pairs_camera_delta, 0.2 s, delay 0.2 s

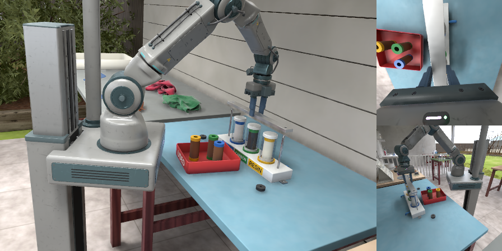R 267 -50 1252, -8 94 34, 89 -9 45, 34. Base. Camera 557, 7 -94 -34

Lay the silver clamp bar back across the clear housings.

position x=+0 y=+4 z=+2 rotation rx=+0.0 ry=-0.1 rz=+0.0 grip=-9
